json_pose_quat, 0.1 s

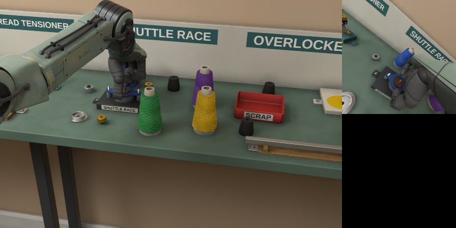R 627 66 37, 0 0 -100, 93 36 0, 29, tips 22 23 130, 22 90 132, 8 53 90, -14 49 79. Camera -157 -558 546, 74 45 -50, 53 -85 1
{"arm": {"position": [0.627, 0.066, 0.037], "rotation": [0.001, -0.565, -0.825, 0.001], "gripper": 0.029, "thumb": [0.022, 0.023, 0.130], "index": [0.022, 0.090, 0.132], "middle": [0.008, 0.053, 0.090], "ring": [-0.014, 0.049, 0.079]}}

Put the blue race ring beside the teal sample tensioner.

{"arm": {"gripper": 0.025, "thumb": [0.022, 0.025, 0.129], "index": [0.023, 0.086, 0.131], "ring": [-0.014, 0.049, 0.080]}}
